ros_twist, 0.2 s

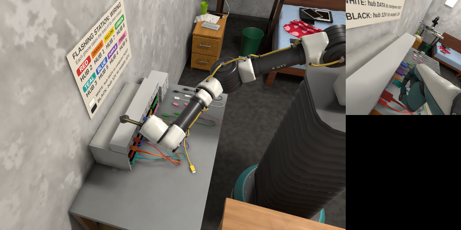R 149 -762 941, 2 -26 -97, -100 5 -3, 0, tips 16 38 107, 19 52 109, 7 45 62, -10 43 56, -22 42 51. Base. Camera 723 -564 1768, -64 -10 -76, -16 99 0

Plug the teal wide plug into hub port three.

twist: {linear: {x: 0.002, y: 0.004, z: -0.001}, angular: {x: 0.00, y: 0.00, z: 0.00}}
gripper: {position: 0.000}
thumb: {thumb_x: -0.002, thumb_y: -0.018, thumb_z: 0.012}
index: {index_x: -0.005, index_y: 0.018, index_z: 0.015}
middle: {middle_x: 0.000, middle_y: 0.000, middle_z: 0.000}
ring: {ring_x: 0.000, ring_y: 0.000, ring_z: 0.000}
little: {little_x: 0.000, little_y: 0.000, little_z: 0.000}
cmd_vel: {linear: {x: 0.000, y: 0.000}, angular: {z: 0.00}}
